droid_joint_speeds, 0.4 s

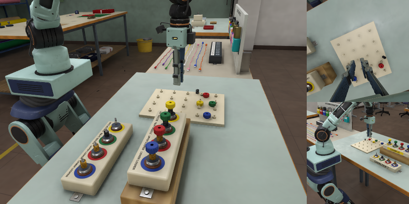R joints 37 43 59 97 -41 65 43, 536 32 984, 0 0 -100, 15 99 0, 22. Torso joints 368. Base. Camera 661 -720 1277, -26 85 -46, 96 27 -3

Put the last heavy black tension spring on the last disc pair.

[-0.68, 0.31, -0.24, -0.51, -0.07, 0.09, 0.33, 0.84, 0.000, 0.000, 0.000, 0.000]
